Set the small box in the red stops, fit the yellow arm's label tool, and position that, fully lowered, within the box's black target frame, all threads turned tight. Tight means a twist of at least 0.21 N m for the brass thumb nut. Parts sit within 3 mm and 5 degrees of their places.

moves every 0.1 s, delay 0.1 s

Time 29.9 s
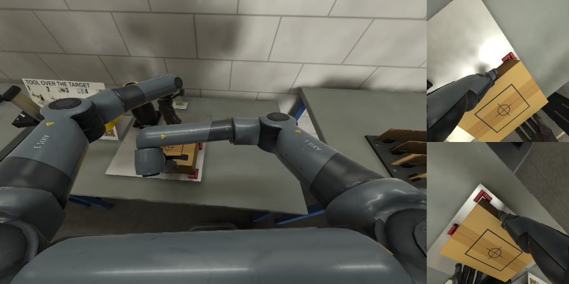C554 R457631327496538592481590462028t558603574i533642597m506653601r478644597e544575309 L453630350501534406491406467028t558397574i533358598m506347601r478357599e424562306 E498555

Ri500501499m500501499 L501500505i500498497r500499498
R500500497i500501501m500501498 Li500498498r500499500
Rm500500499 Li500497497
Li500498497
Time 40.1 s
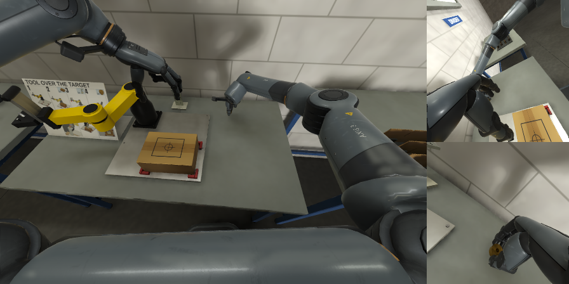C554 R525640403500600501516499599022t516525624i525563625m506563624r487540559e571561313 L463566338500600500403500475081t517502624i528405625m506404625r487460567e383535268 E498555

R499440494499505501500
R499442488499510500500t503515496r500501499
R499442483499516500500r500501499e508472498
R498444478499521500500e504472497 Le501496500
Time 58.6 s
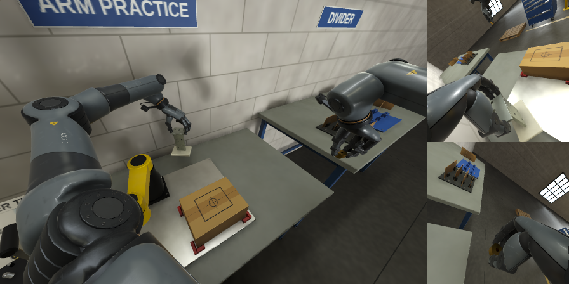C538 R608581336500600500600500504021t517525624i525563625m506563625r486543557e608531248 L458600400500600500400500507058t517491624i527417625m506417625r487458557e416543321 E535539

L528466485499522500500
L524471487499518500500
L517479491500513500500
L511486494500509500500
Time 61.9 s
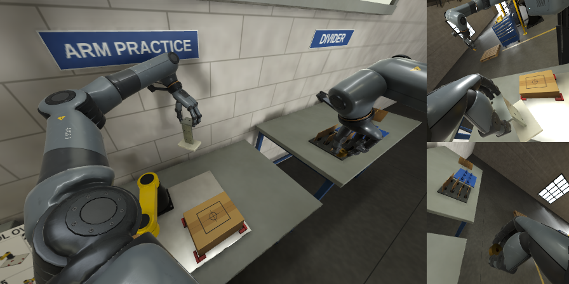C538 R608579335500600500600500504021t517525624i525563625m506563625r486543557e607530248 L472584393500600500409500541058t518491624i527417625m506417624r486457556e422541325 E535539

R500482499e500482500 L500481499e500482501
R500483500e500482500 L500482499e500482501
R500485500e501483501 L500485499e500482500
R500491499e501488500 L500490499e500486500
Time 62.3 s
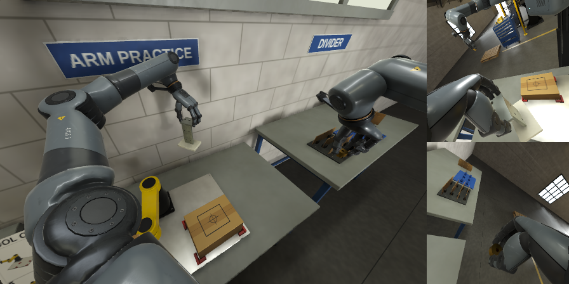C538 R608579336499600500600501504021t517525624i525563625m506563625r486543557e607531248 L472584393500600500409500541058t518491624i527417625m506417624r486457556e422541325 E535539

hold
hold
hold
hold
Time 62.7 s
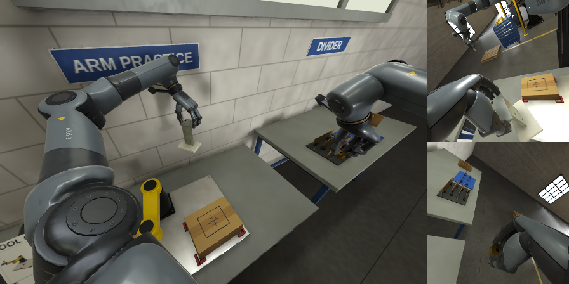C538 R608581335499600500600501504021t517525624i525563625m506563625r486543557e608531248 L472586393500600500409500541058t518491624i527417625m506417624r486457556e422541325 E535539

R500498499
B498500500
B488500502
B474500506
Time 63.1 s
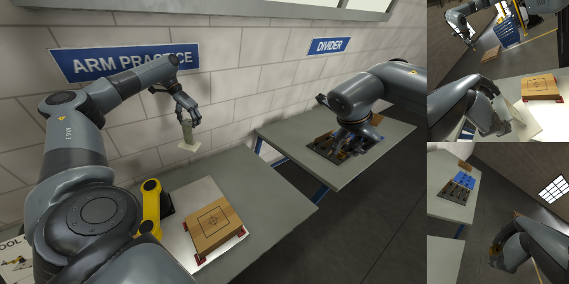C538 R608581335499600500600501504021t517525624i525563625m506563625r486543557e607531248 L472585393500600500409500541058t518491624i527417625m506417624r486457556e422541325 E535539

B460500509
Lt502468494m500515497 B449499512
L493494490 B443499513
L493494490501500499500 B442499513
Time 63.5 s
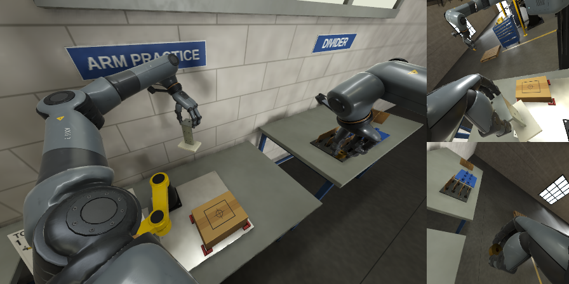C539 R607582334499600499600501504021t517525624i525564625m506563625r486543557e605531244 L471586391499600499409500541058t518491624i527417625m506417624r486457556e419541321 E535539

B446499510
B454500509
B466500506
B481500503
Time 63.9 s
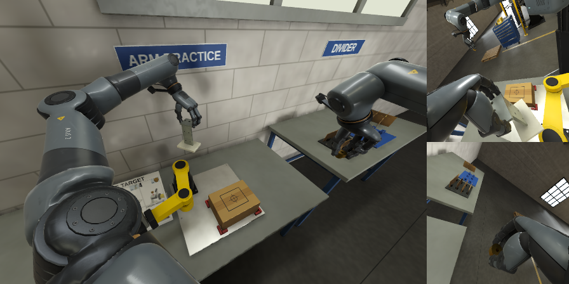C538 R609579336500600501600500504021t517525624i525564625m506563625r486543557e610531251 L473584394501600501409500541058t518491624i527417625m506417625r486457556e424541328 E535539

B495500503
L502500503 B501500507
B501500516
B500500527
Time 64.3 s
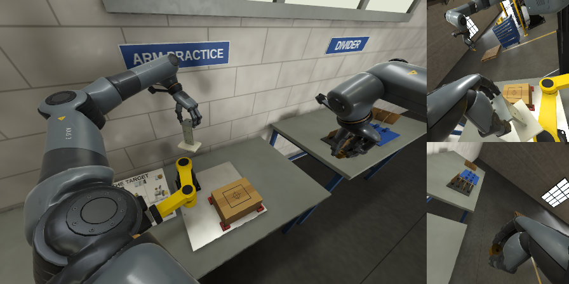C538 R608581335499600500600501504021t517525624i525564625m506563625r486543557e607531248 L472585393500600500409500541058t518491624i527417625m506417625r486457556e422541325 E535539

R496497498 L496498497 B500500535
L495498498 B500500543
B500500549
R500500501 B500500555
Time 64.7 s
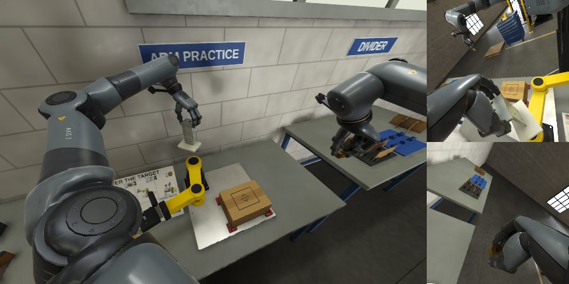C538 R608581336499600500600501504021t517525624i525564625m506563625r486543557e608531249 L472585393500600500409500541058t517491624i527417625m506417625r486457556e422541325 E535539

B500500561
L499498498 B500500567
R498499499 B500500573
B500500577
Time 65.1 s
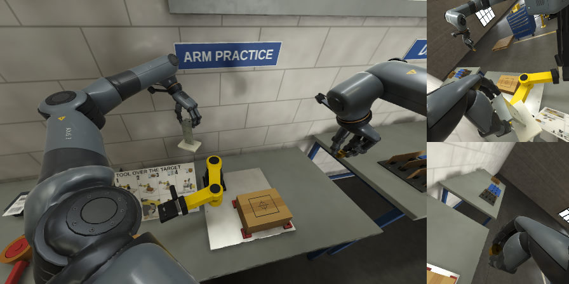C538 R608581336499600500600501504021t517525624i525564625m506563625r486543557e607531248 L471585393500600500409500541058t517491624i527417625m506417625r486457556e421541325 E535539

Lt501469495i499516498 B500500581
B500500583
B500500584
R500499498 B500500584
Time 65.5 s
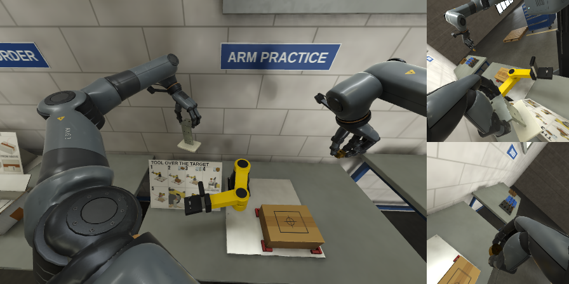C538 R608581336499600500600501504021t517525624i525564625m506563625r486543557e607531249 L471585393500600500409500541058t516491624i527417625m506417625r486457556e422541324 E535539

B500500585
B500500584
B500500582
Rm500496498 B500500579
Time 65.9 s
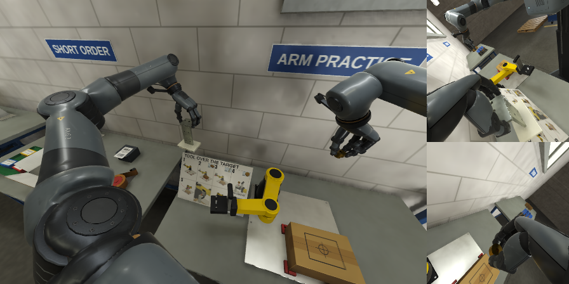C538 R608581336499600500600501504021t517525624i525564625m506563625r486543557e607531249 L471585393500600500409500541058t516491624i527417625m506417625r486457556e422541325 E535539

Lt504468494i499516498 B500500575
B500500570
B500500565
B500500559
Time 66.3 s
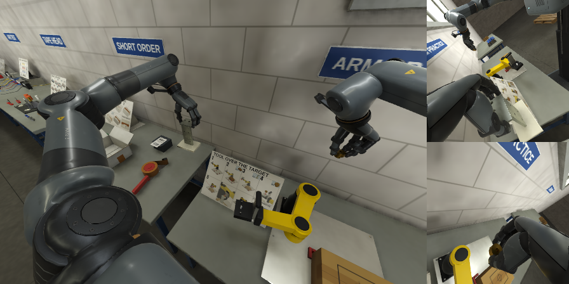C538 R608581336500600499600500504021t517525624i525563625m506563624r486543557e607531249 L472585393500600500409500541058t517491624i527417625m506417625r486457556e422541324 E535539

R501499498 L501498499 B500500552
B500500544
L502498499 B500500537
R502500498 B500500529
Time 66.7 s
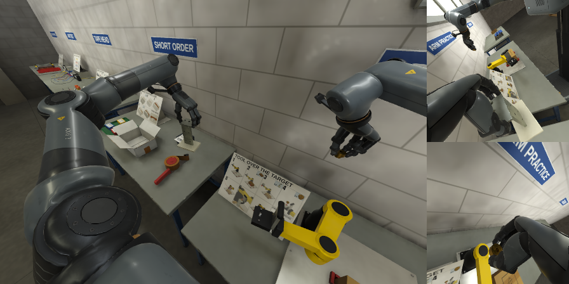C538 R608581336500600500600500504021t517525624i525563625m506563624r486543557e608531249 L472585393500600500409500541058t517491624i527417625m506417625r486457556e422541325 E535539

B500500521
L502498499 B500500512
R502500498 L503498499
hold
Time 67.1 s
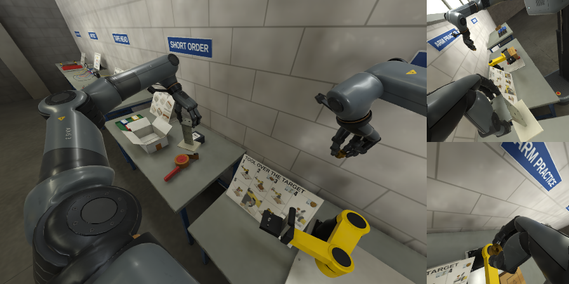C538 R608581336500600500600500504021t517525624i525563625m506563624r486543557e608531248 L472585393500600500409500541058t517491624i527417625m506417625r486457556e422541325 E535539

hold
hold
L499499499
hold
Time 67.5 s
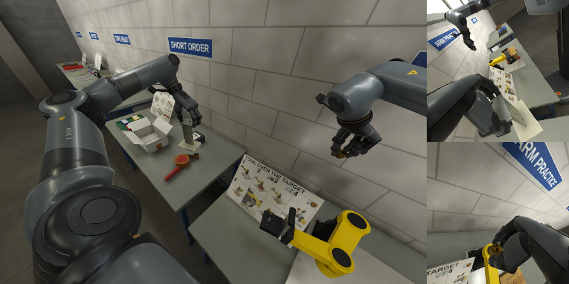C538 R608581336499600500600501504021t517525624i525563625m506563624r486543557e607531248 L472585393500600500409500541058t517491624i527417625m506417625r486457556e422541325 E535539

hold
hold
hold
E496501
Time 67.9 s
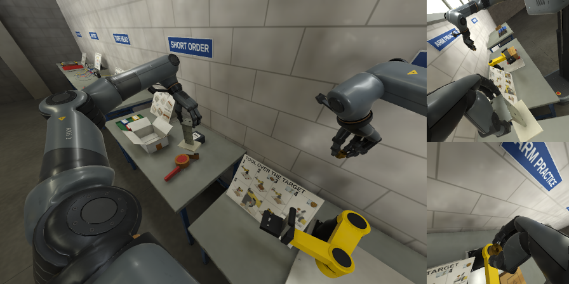C538 R608581336499600500600501504021t517525624i525563625m506563624r486543557e608531248 L472585393500600500409500541058t517491624i527417625m506417625r486457556e422541325 E535539

E477509
E446522
E412536
E386547
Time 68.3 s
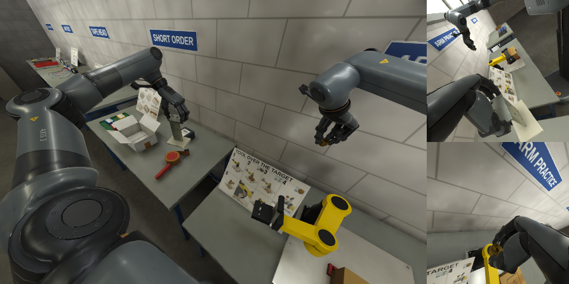C541 R594580348500600500599501516021t517525624i525563625m506563624r486543557e604530262 L451584388500600500404500529058t517491624i527417625m506417625r486457556e410540314 E527541

E373552
E377551
E397543
E431529
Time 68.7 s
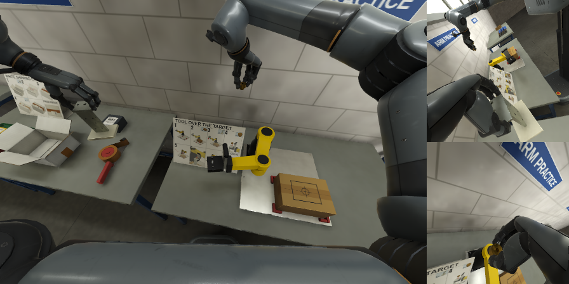C553 R522575380500600499578501563021t517525624i525563625m506563624r486543557e574526310 L379580344500600500403500477058t517491624i527417625m506417625r486457556e380536259 E498554

hold
hold
Rt500511497
hold
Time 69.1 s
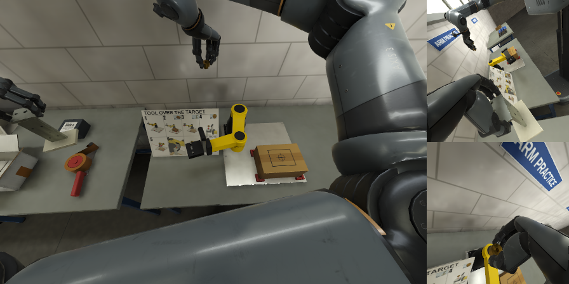C558 R495574382500600499565501576021t517525624i525563625m506563624r486543557e559524323 L361578321500600500408500461058t517491624i527417625m506417625r486457556e377534238 E488558

hold
hold
L506501499500503500500
L514504499500506500500
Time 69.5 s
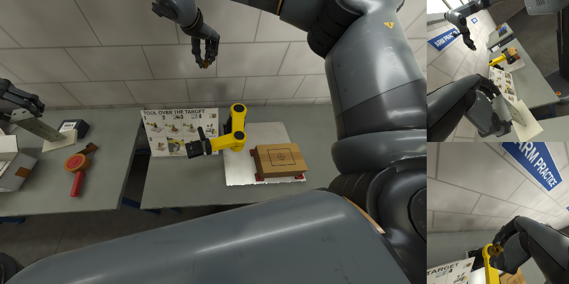C558 R495574382500600499565501576021t516525623i525563625m506563624r486543557e559524323 L361578321500600500408500461058t517491624i527417625m506417625r486457556e377534238 E487558

L524508499500511500500
L533511499499515500500
L542515498499519500500
Rt502511498 L547517498499522499500
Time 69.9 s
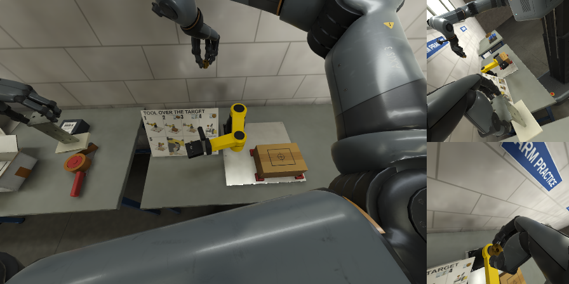C558 R495574382500600499565500576021t516525623i525563625m506563624r486543557e559524323 L372583321500600499402499478058t517491624i527417625m506417625r486457556e377535238 E487558

L549518498500523499500
L549519498500523500500
L549519498499523500500e502507516
L549518499499523499500e503509520
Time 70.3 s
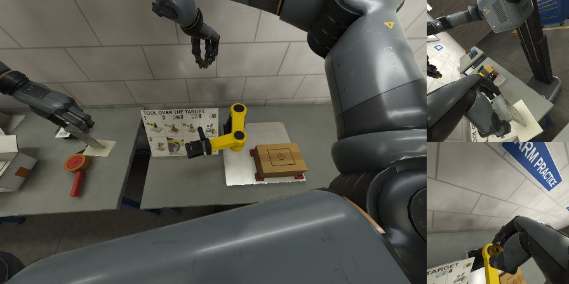C558 R495574382500600499565501576022t516525624i525563625m506563624r486543557e559524323 L393592320499600499401499512058t517491624i527417625m506417625r486457556e376538241 E487558

L549518499499523499500e504512521
L549519499499523500500e506513525
L549519499500523500500
L549518499500523499500
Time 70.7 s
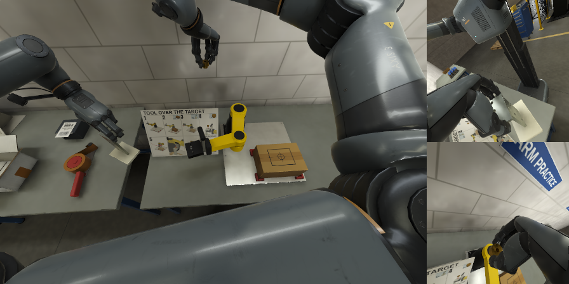C558 R495574382500600499565500576022t516525624i525563625m506563624r486543557e559524323 L414601320499600497411500546058t517491624i527417625m506417625r486457556e378543251 E487558

L549518498499523499500
L549518498499523500500
L549518499500523500500e519515533
L549518499500522500500e523514534
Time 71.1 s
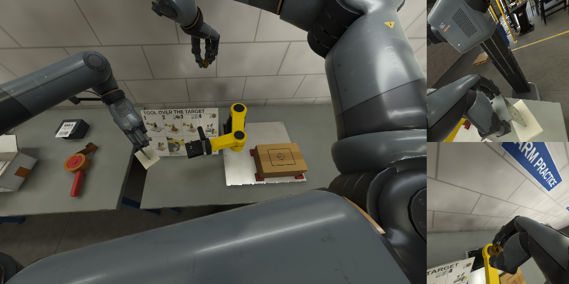C558 R495573382500600499565500576022t516525624i525563625m506563624r486543557e559524323 L435609320498600496432501573058t517491624i527417625m506417625r486457556e384551264 E487558

L549518499500522500500e527516534
L549517500500521500500e531516534
L545514501500518500500e531513530
L538510502500513500500e528510524
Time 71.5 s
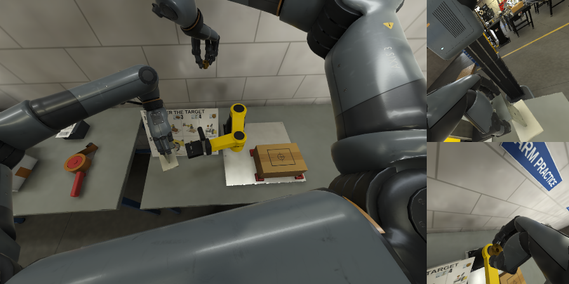C558 R495574382500600499565501576022t516525624i525563625m506563624r486543557e559524323 L456618320497600497459502591058t517491624i527417625m506417625r486457556e395558278 E487558

L527505503500508500500e521505517
L518502502500504500500
L508500500
hold
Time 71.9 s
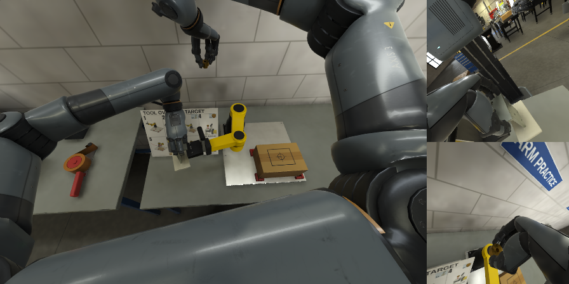C558 R495574382500600499565501576022t516525624i525563625m506563624r486543557e558524322 L467621322497600496469502595058t517491624i527417625m506417625r486457556e405560286 E487558

hold
Rt503512497 L500499500
hold
hold
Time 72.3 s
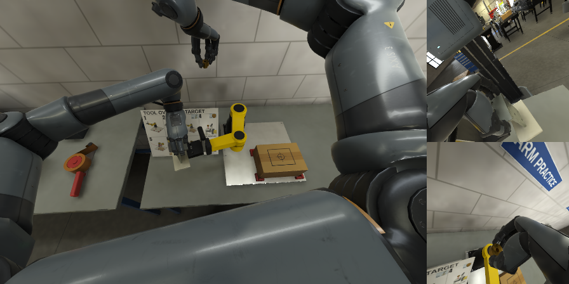C558 R495574382500600499565501576021t517525623i525563625m506563624r486543557e559524323 L467621322497600497469502595058t517491624i527417625m506417625r486457556e405561287 E487558

L502500500
L503502500501500500500
L505505500
Rt501511498 L507506500501500501500
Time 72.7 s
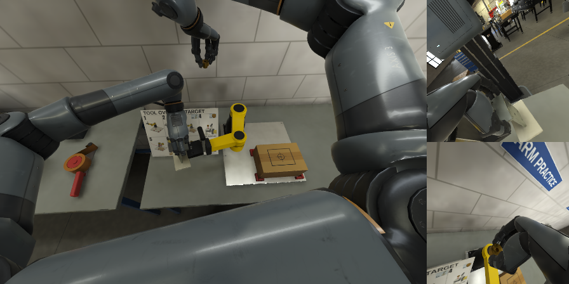C558 R495574382500600499565501576021t517525623i525564625m506563624r486543557e558524323 L468622322497600497469501595058t517491624i527417625m506417625r486457556e406561287 E487558

L509507501501500501500
L511506502
L511505502
L511503502
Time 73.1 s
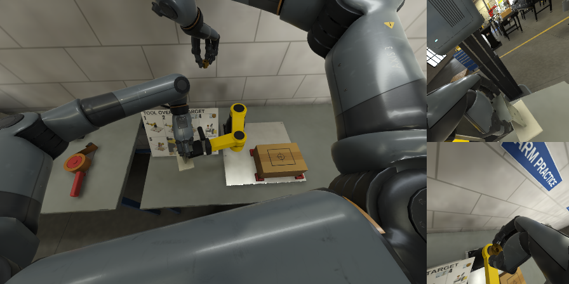C558 R495574382500600499565501576022t517525624i525564625m506563624r486543557e558524323 L472625323496600498469500595058t517491624i527417625m506417625r486457556e408563288 E487558

L508501502501500500500
L505500501
L503500500
L501499500
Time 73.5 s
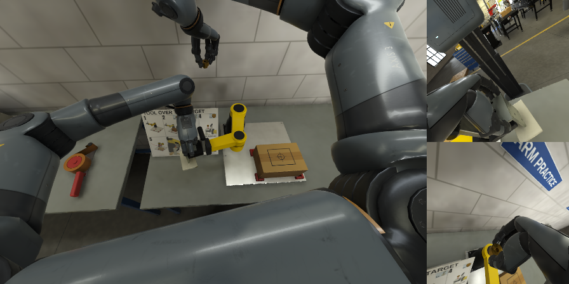C558 R495574382500600499565501576022t517525624i525564625m506563624r486543557e558524323 L475626324496600499469500595058t517491624i527417625m506417625r486457556e411564290 E487558

hold
hold
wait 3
L500499499
hold
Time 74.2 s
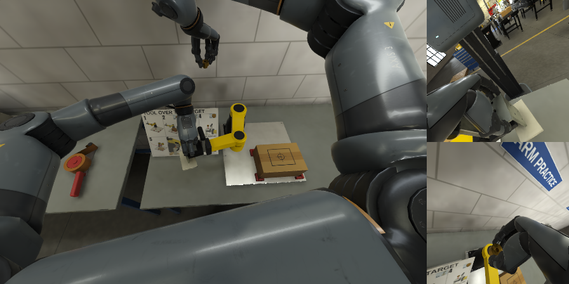C558 R495574382500600499565501576022t517525624i525564625m506563624r486543557e558524323 L475626324496600499469500595058t517491624i527417625m506417625r486457556e411564290 E487558

hold
Rt500511497
hold
hold
L500500499
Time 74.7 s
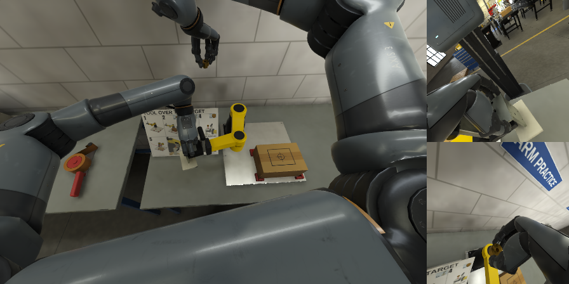C558 R495574382500600499565501576021t516525623i525564625m506563624r486543557e558524323 L475626324496600499469500595058t517491624i527417625m506417625r486457556e411564290 E487558

L500502499500499500500
L500504499
L500504500
L500504499
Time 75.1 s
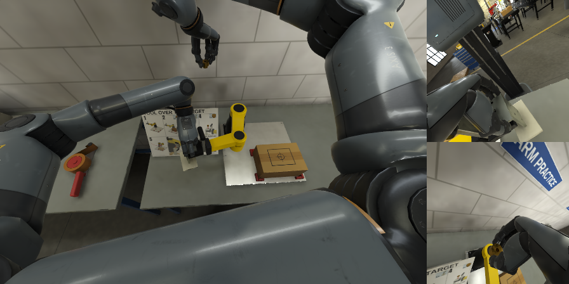C558 R495574382500600499565501576021t516525623i525563625m506563624r486543557e558524323 L475628324496600499468500595058t517491624i527417625m506417625r486457556e411565290 E487558

L500504499
L500505499
L500504500
L500504500
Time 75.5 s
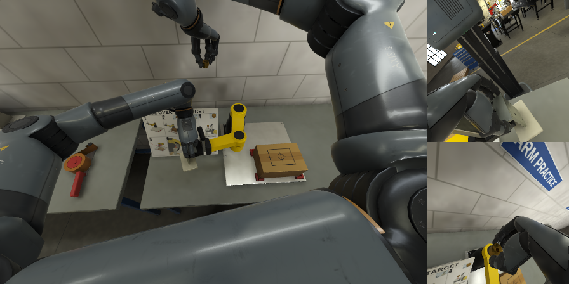C558 R495574382500600499565501576021t516525623i525563625m506563624r486543557e558524323 L475630324496600499468500595058t517491624i527417625m506417625r486457556e411566290 E487558

L501504500
L501504500
L500499500
hold
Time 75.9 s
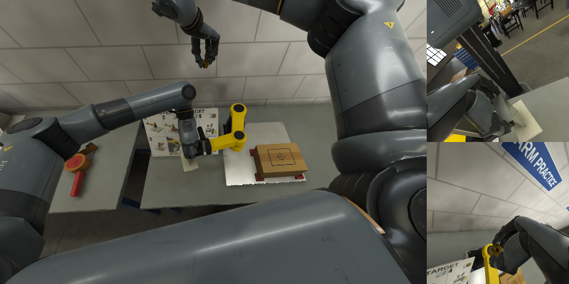C558 R495574382500600499565500576021t516525623i525563625m506563624r486543557e558524323 L475632324496600499468500595058t517491624i527417625m506417624r486457556e412567290 E487558

hold
hold
hold
hold
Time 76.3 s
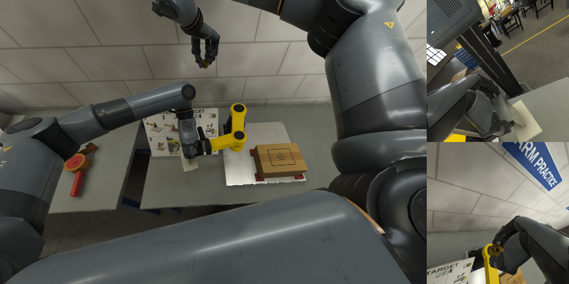C558 R495574382500600499565501576021t516525623i525563625m506563624r486543557e558524323 L475631324496600499468500595058t517491624i527417625m506417624r486457556e412567289 E487558

L500500500500500500500t502477497i500511499m499511498
Lt500493500i500503500m500503500
Lt500501500i500499500m500499500
Rt502511498 Lt500501500i500499500m500499500
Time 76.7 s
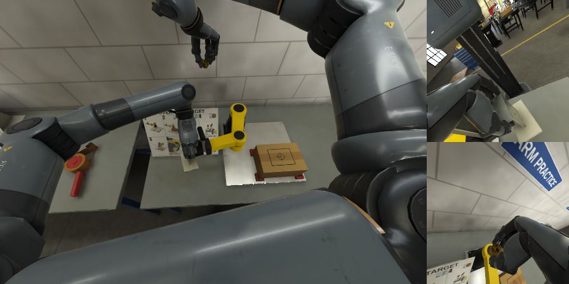C558 R495574382500600499565501576021t516525623i525563625m506563624r486543557e558524323 L475631324496600499468500595059t517492624i527416625m506417624r486457556e412567290 E487558

Lt500501500i500498500m500498500
Lt500502500i500498500m500498500
Lt500506500i501494500m500494500r500501502
Lt500508500i501492500m500492500r500501505
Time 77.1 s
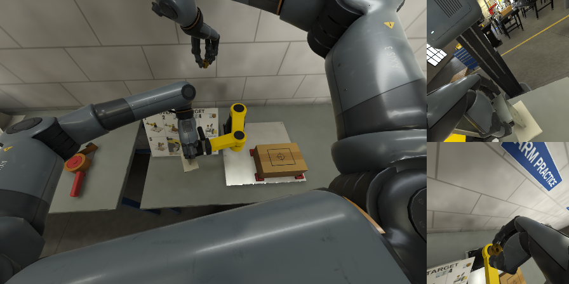C558 R495574382500600499565501576022t517525623i525564625m506563624r486543557e558524323 L475631324496600499468500595064t517494624i527414625m506414625r486457556e412567290 E487558

Lt500505500i501494500m500494500r500501505
Li500498500r500501505
Lt500499500r500501505
Lr500501505
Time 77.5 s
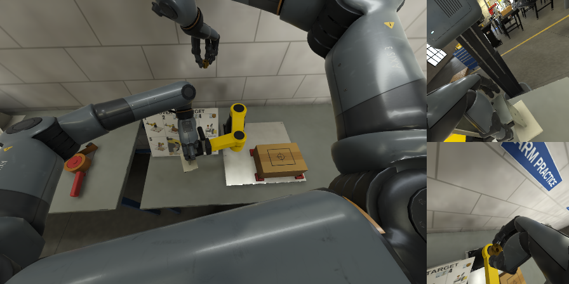C558 R495574382500600499565501576022t517525623i525564625m506563624r486543557e558524323 L475631324496600499468500595078t517501624i528407625m506407625r487458561e412567290 E487558

hold
hold
L500499500
L500496499
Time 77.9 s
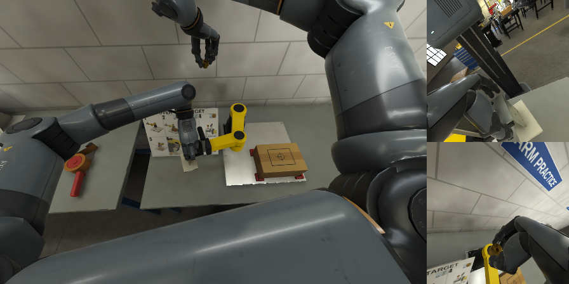C558 R495574382500600499565501576022t517525623i525564625m506563624r486543557e558524323 L475631324496600499468500595077t517500624i528407625m506407625r487459566e412567290 E487558

L500492499
L497484499
R500500499500501500500 L491476497
R499501496500504500500 L481472494500498500500
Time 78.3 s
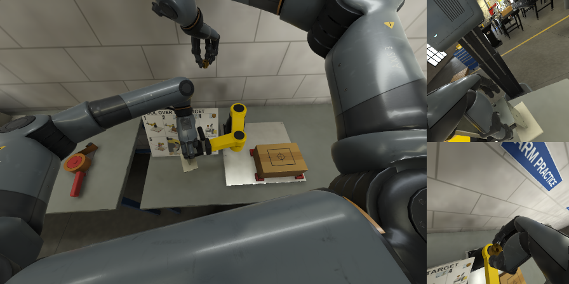C558 R495574382500600499565501576022t517525623i525564625m506563624r486543557e558524323 L474626323496600499468500595077t517500624i528407625m506407625r487459566e411565289 E487558

R497503492500508500500 L472472491500495500500
R494506486500514500500 L460477487500491500500e465485475
R492509480500520500500e480495499 L451484485500487499500e461484466
R490511476500526500500e474489496 L444493483500484499500e459486457
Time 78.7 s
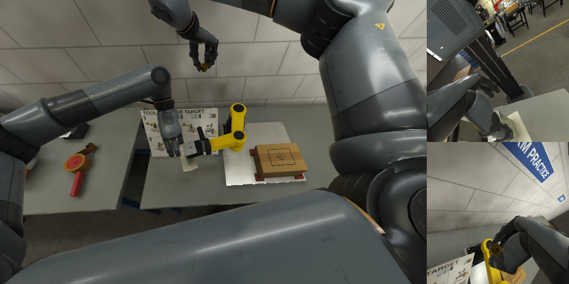C558 R493576378499600499576501565022t517525623i525564625m506563624r486543557e555525323 L460615319496600499459499591077t517500624i528407625m506407625r487459566e399559282 E487558

R489511473500529500500e471489495 L441500481499483499500e462487452
R489513471500530500500t502513497i499491497e471492495 L440502480499482499500
R490514470500531500500t502515497i499490497m500495498e472493494 L441502482500481499500
R489516467500531500500e474496494 L442503482500481500500
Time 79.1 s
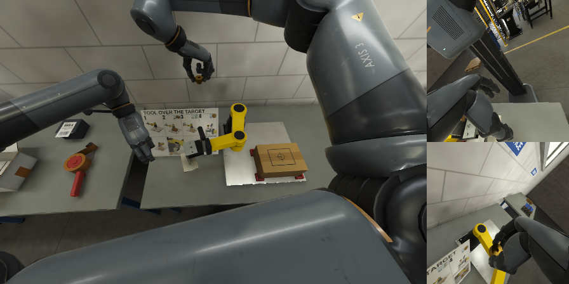C558 R489582366499600500596500527021t517525623i525563625m506563624r486543557e545521321 L435615311498600499436500577077t517500624i528407625m506407625r487459566e383553262 E487558

R487518463499530500500e477498494 L442504482500482500500
R485520457499530500500e480500495 L442505482500482499500
R483523453499531500500e483501495 L441505481500482499500
R482524451499531501500e488505498 L441506481500482499500
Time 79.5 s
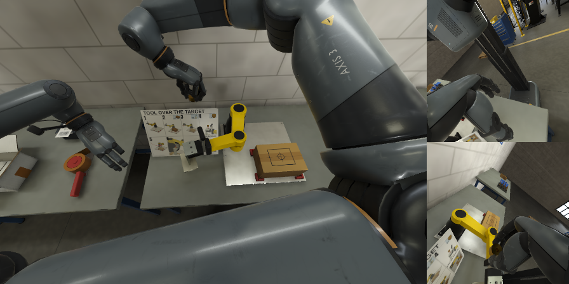C558 R483589349500600501598500482021t517525624i525563625m506563624r486543557e534519319 L409616303500600500418500557077t517500624i528407625m506407625r487459566e376545241 E487558

R483524452500530501500 L443506483500482500500
R485522456499526500500 L449505485499484500500
R488518464499522501500 L458504487500487500500
R491514474499516501500 L470503491500490500500
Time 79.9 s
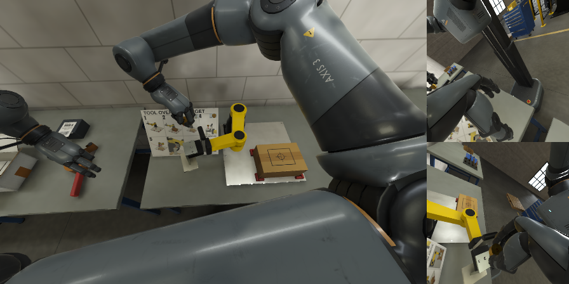C558 R476599330501600501583500444021t517525624i525563625m506563624r486543557e531523319 L386618296500600500406500535077t517500624i528407625m506407625r487459566e375539230 E487558

R494509483499510501500 L482502495500494500500
R497504491499505501500t501513497i499491498m500496498 L492501497
Rt501511498i500492498m500497499 L498500499
hold
